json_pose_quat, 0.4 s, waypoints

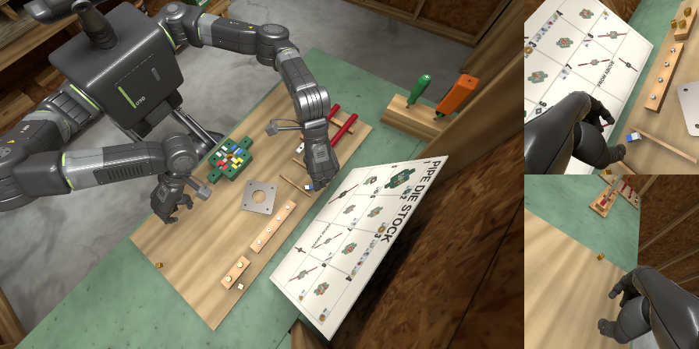R 476 -213 91, 0 1 -100, -13 -99 -1, 22, tips 15 22 125, 15 73 126, 6 44 74, -10 41 66, -22 39 60. L 705 92 89, 0 0 -100, -81 58 0, 22, tips 15 -21 125, 15 -72 126, 6 -44 75, -10 -40 67, -22 -39 60. Base. Camera 819 -164 742, -33 25 -91, 76 64 -10
{"right": {"position": [0.476, -0.213, 0.091], "rotation": [0.005, -0.998, 0.064, 0.001], "gripper": 0.022, "thumb": [0.015, 0.022, 0.125], "index": [0.015, 0.073, 0.126], "middle": [0.006, 0.044, 0.074], "ring": [-0.010, 0.041, 0.066], "little": [-0.022, 0.039, 0.060]}, "left": {"position": [0.705, 0.092, 0.089], "rotation": [0.000, 0.457, -0.889, 0.002], "gripper": 0.022, "thumb": [0.015, -0.021, 0.125], "index": [0.015, -0.072, 0.126], "middle": [0.006, -0.044, 0.075], "ring": [-0.010, -0.040, 0.067], "little": [-0.022, -0.039, 0.060]}, "base": [0.000, 0.000, 0.000]}

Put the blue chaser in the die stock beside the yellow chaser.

{"right": {"position": [0.492, -0.307, 0.090], "rotation": [0.004, -0.964, -0.264, 0.000], "gripper": 0.021, "thumb": [0.015, 0.021, 0.124], "little": [-0.021, 0.039, 0.060]}, "left": {"position": [0.705, 0.091, 0.089], "little": [-0.021, -0.039, 0.060]}}
